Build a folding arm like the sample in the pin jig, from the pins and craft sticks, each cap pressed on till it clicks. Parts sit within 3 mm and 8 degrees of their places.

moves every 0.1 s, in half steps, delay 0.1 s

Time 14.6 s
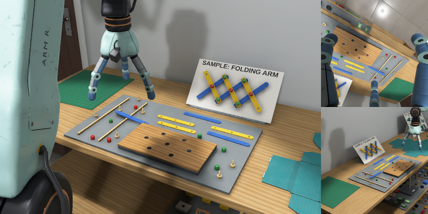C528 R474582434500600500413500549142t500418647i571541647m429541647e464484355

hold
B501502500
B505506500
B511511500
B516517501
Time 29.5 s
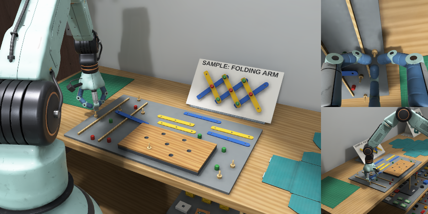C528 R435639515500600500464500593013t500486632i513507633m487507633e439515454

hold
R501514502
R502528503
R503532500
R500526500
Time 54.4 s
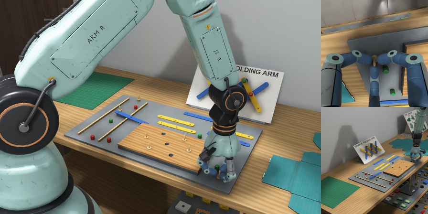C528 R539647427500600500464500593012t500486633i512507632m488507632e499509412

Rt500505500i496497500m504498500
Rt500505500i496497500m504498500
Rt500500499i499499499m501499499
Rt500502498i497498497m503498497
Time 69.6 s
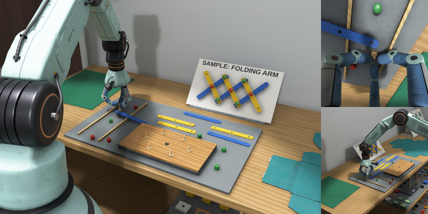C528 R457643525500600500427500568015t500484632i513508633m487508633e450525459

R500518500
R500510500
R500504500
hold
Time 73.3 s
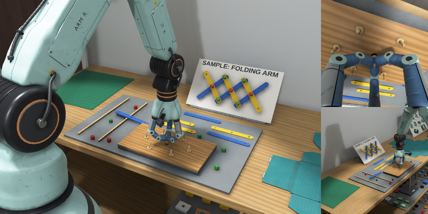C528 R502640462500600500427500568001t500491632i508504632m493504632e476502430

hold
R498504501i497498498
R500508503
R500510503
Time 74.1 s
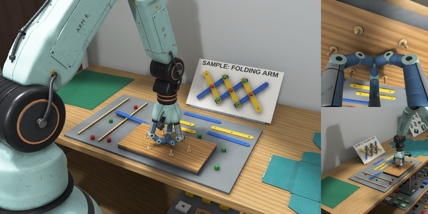C528 R502643462500600500427500568001t500491632i508504632m493504632e477504431

hold
hold
hold
Rt500502499i498499499m502499499
R500498500t500499500i499500500m501500500
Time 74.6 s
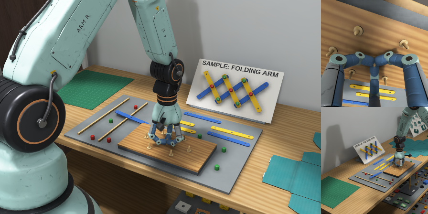C528 R502644462500600500427500568001t500491632i508504632m493504632e477504432

Rt500498500i502501500m498501500
Rt500496500i504502500m496502500
Rt500489500i509506500m489506500
Rt500485501i513508500m486508500
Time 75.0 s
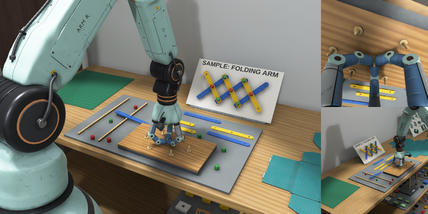C528 R502644462500600500427500568006t500488632i510505632m491505632e477504431

hold
Rt500495500
hold
hold
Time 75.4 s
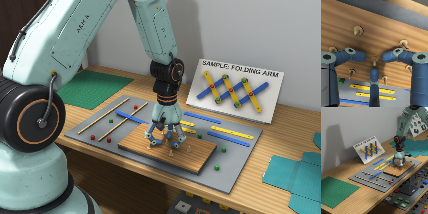C528 R502644462500600500427500568034t500474633i522512632m478512632e477504431

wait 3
R500496500
R500488500
R500474500
R511462504500510500500
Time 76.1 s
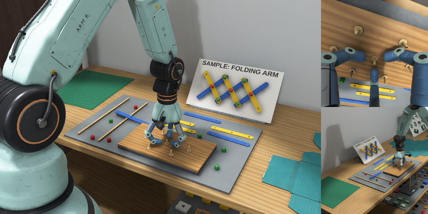C528 R502642462500600500427500568036t500474632i523513632m478513632e476503431

R530454509500524500500
R554462516500540500500
R574480523500556500500
R585498527500564500500
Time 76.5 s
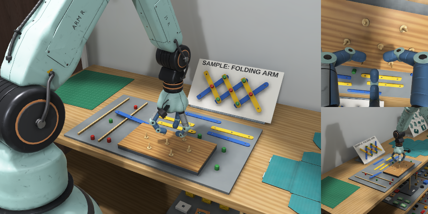C528 R509634464500600500440500580036t500474632i523513632m478513632e476500427

R587506526500566500500
R585510524500566500500
R585512524499566498500
R585516524499564498500
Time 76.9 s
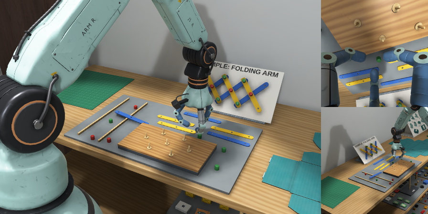C528 R528634469499600500486500599036t500474632i523513632m478513632e485508429

R584520525500564497500
R577522523500560497500
R567522521502552499500
R552522515502540499500
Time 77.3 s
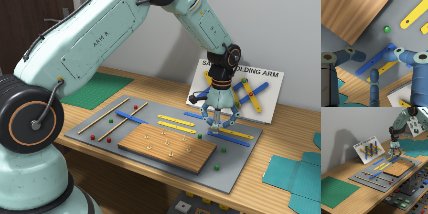C528 R546638475500600499533501594036t500474632i523513632m478513632e495521432

R533520510500524500500
R518516506500514500500
hold
hold
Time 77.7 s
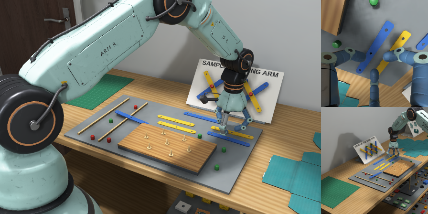C528 R554642477499600499553501585036t500474632i523513632m478513632e500530433

hold
R502514496
R502528493
R502530493
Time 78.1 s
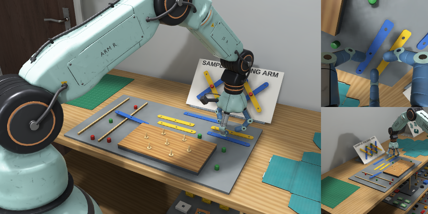C528 R554643477499600500553501584036t500474632i523513632m478513632e500530433

R500526497
R500518500
R500510500
R500506500
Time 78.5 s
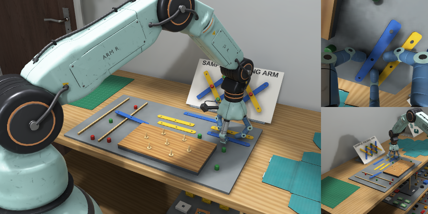C528 R555649476499600500553501585036t500474632i523513632m478513632e501534434

hold
hold
Rt500507501i495498501m505498501
Rt500513501i490495501m510495501
Rt500511500i490494500m510494500
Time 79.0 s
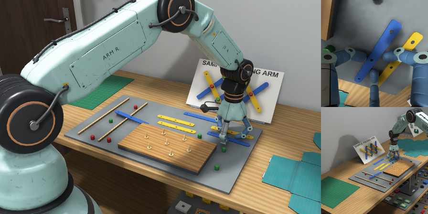C528 R555649476500600500553500585034t500476633i522512632m478512632e501534434

Rt500499499i499499499m501499499
R500504500t500500497i499497497m500497497
R500498500
R499486498t500504498i498497498m502497498
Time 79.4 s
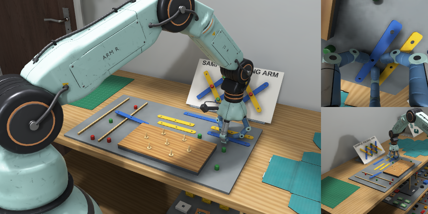C528 R555649476499600500553501585023t500480633i516511632m484511632e501534434

R496474498500498497500m502498499
R491466495500492500500
R469460481500476500500
R445458467500460500500
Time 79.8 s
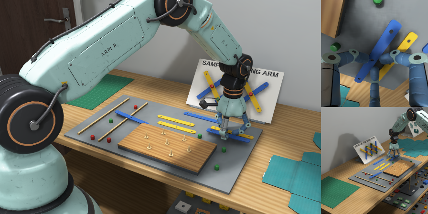C528 R554644475500600500551500586022t500480633i516510632m484510632e500529433

R427462456500446500500
R416472449498438501500
R412482447498436501500
R415490447498438501500
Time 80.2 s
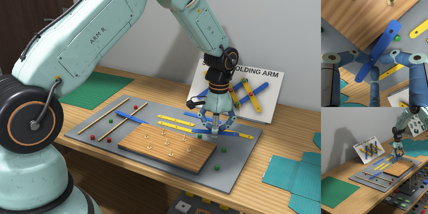C528 R539637466501600500516500599022t500480633i516510632m484510632e491513428

R423496451498444501500
R436502461500452503500
R455508472500466503500
R475512484498480501500
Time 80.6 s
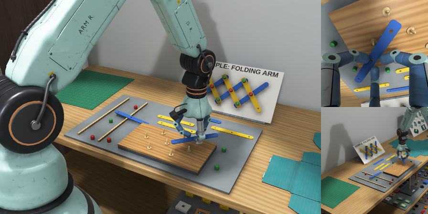C528 R522636456500600500473500596022t500480633i516510632m484510632e483503424

R489508493
R496504498
R500500500500500500500
R500500500
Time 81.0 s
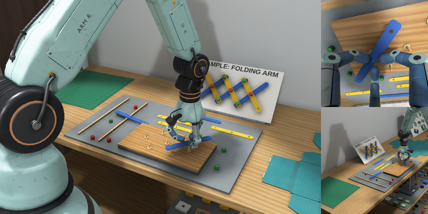C528 R519637454500600500464500593022t500480633i516510632m484510632e483502424

hold
R502506499500500503500
R503510498498500504500
R502510499
R501508502
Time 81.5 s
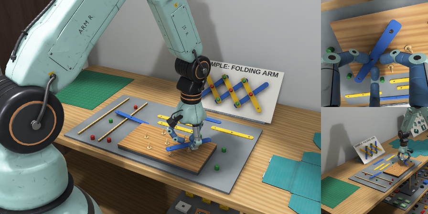C528 R519639453498600499464500593022t500480633i516510632m484510632e484503424

R501508502
R500508500
R500506500
Ri498498499m502497499
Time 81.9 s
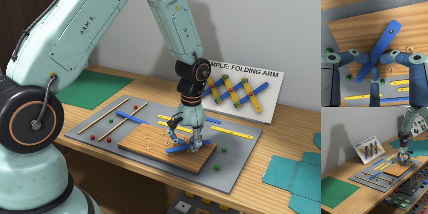C528 R519641454498600499464500593022t500480633i516510632m484510632e484504425

hold
hold
R500506500
R500512500
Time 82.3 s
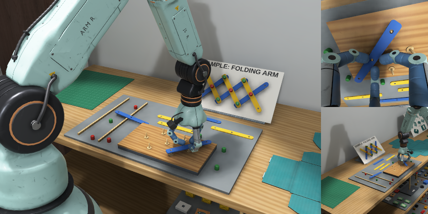C528 R519641454498600499464500593021t500480633i515510631m485510632e485505425

R500514500
R500512500
R500508500
R500504500
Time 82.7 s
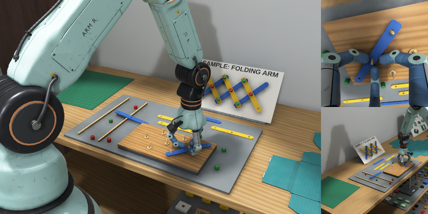C528 R519644454498600499464500593021t500480633i515510631m485510632e486506426

R500502500
hold
hold
Rt500502499m501499499
Rt500500501i499500500m501500500
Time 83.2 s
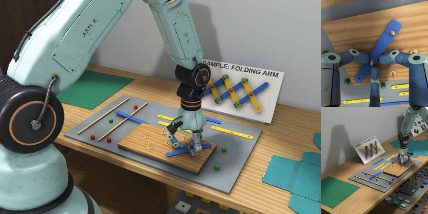C528 R519644454498600499464500593021t500480633i515510631m485510632e486507426

R500500500t500498500i502501500m498501500
Rt500495500i504502500m496502500
Rt500493499i506503500m494503500
Rt500496500i506502501m495502501
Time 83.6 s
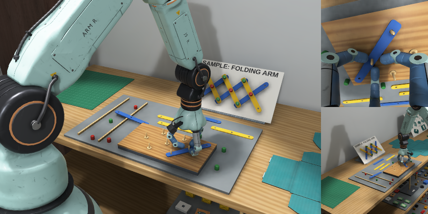C528 R519644454498600499464500593027t500477633i517511631m483511632e486507426

Rt500498500m496501501
hold
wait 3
R500498500
R500488500
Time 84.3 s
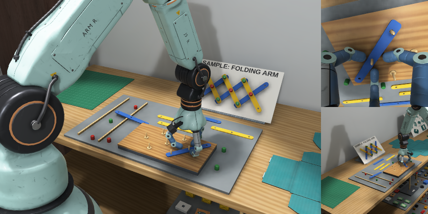C528 R519644454498600499464500593035t500474633i522513632m478513633e486507426

R500474500
R503462513500506500500
R510450535500516500500
R518456562500526500500
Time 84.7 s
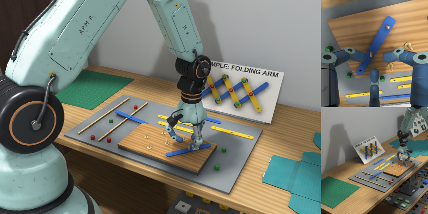C528 R519637456498600499468500595035t500474633i522513632m478513633e484504425

R526474584499536498500
R530490599499542498500
R530500602502544499500
R530506602502544499500
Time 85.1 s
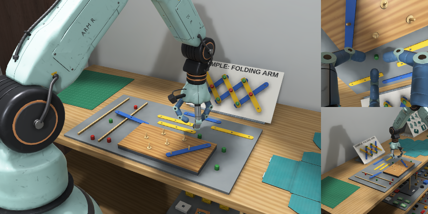C528 R525632475499600499495501600035t500474633i522513632m478513633e483507430

R530510599502544499500
R530514599502542499500
R528520600502542499500
R526526591502540499500
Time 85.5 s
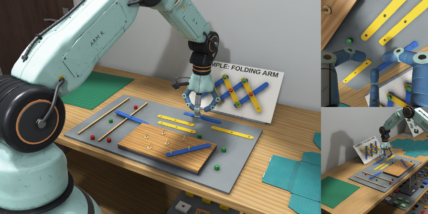C528 R531634496499600499528501596035t500474633i522513632m478513633e486521440

R524530578502534499500
R516530556502524499500
R510528533502514499500
R504520515503506498500
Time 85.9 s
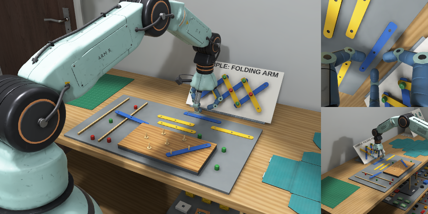C528 R536640511499600499549501587035t500474633i522513632m478513633e489540448

hold
hold
R502500499500500500500
hold
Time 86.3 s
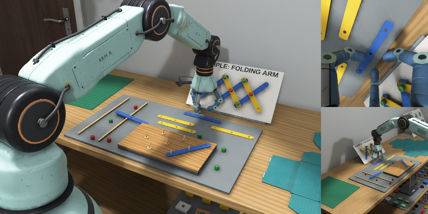C528 R536642512500600500550500586035t500474633i522513632m478513633e489543449

hold
R502514496
R503528495
R505530496
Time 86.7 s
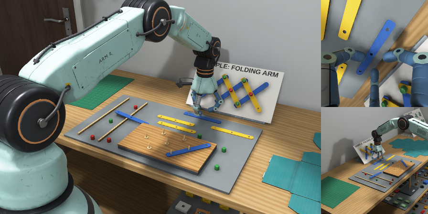C528 R536644512500600500550500586035t500474633i522513632m478513633e489544449

R502524499
R499518498
R500512500
hold
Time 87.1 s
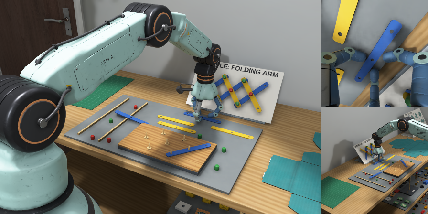C528 R537649511500600500550500586035t500474633i522513632m478513632e490547450

hold
Rt500507500i495497500m505497500
Rt500513500i490494500m510494500
hold
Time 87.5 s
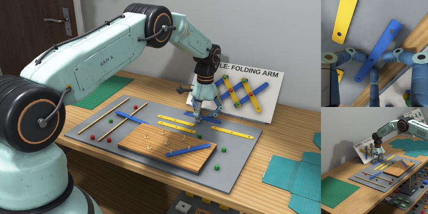C528 R537649512500600500550500586029t500478633i520511632m480511632e490548450

Rt500500499i499499499m501499499
Rt500500497i500498497m500498497
R500498500
R499484498t500504499i498496499m502497499
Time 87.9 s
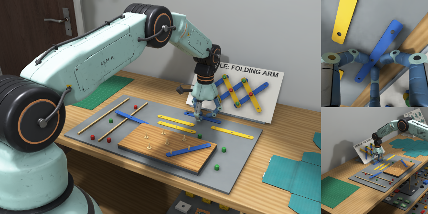C528 R537649512500600500550500586023t500480632i516510632m484510632e490548450

R496470495500496500500
R489464486500492500500t500504499i497498499m503498499
R472462461500480500500
R455462436500466500500
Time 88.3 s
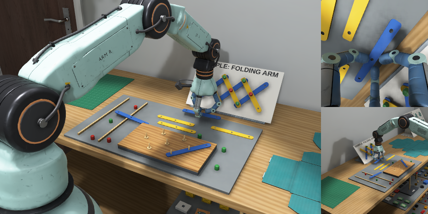C528 R535643509500600500546500589020t500480633i514510632m486510632e489542449

R442468421498460501500
R437476414498456501500
R438484412498454501500i500497500m500497500
R436486410498452501500
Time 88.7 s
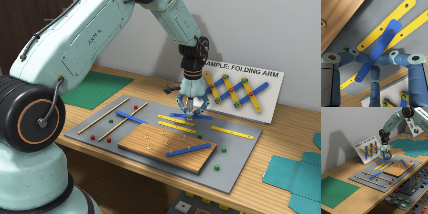C528 R522637492500600500516500599020t500480633i514510631m486510631e483520441

R435492411498454501500
R436496413498454501500
R444500419498458501500
R452504430498464501500
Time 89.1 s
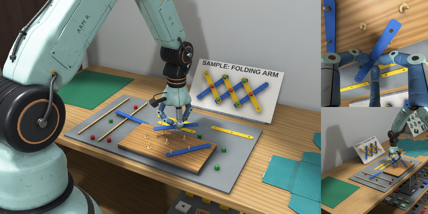C528 R509635473500600501481500598019t500480633i513509632m486510632e477505433

R464508452498476501500
R478512472498486501500
R490508487498492501500
hold
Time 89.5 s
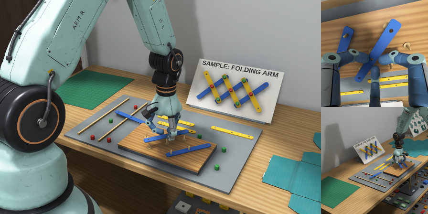C528 R502637463500600500465500594019t500480633i513509632m486510632e474500429

hold
Rt500504497i501497500m499497500
R500502500
R503504500
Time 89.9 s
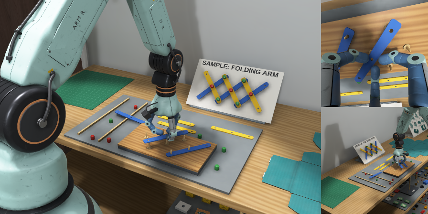C528 R502637463500600500464500593019t500480633i514509632m486509632e474500429

R504508502500502503500
R504508502
R501508502498500501500
R500508500
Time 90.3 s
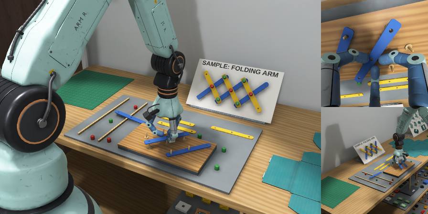C528 R502639463498600499465500594019t500480633i514509632m486509632e475502430

R500508500
R500506500
hold
hold
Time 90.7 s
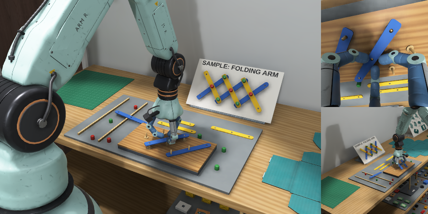C528 R502640463498600499464500593019t500480633i514509632m486509632e476503431

hold
R500506500
R500512500
R500514500
R500512500
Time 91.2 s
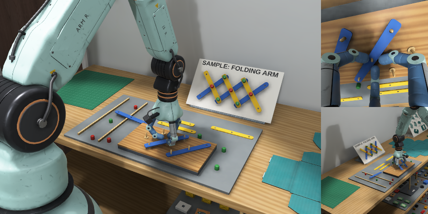C528 R502642463498600499464500593019t500480633i514509632m486509632e476504431

R500508500
R500504500
R500502500
hold
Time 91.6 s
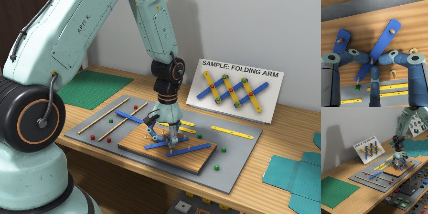C528 R502644463498600499464500593019t500480633i514509632m486509632e477505432

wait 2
Rt500503498m499498500
Rt500501499i500499500m500499500
Rt500499500i501501500m499501500
Rt500497500i503502500m497502500
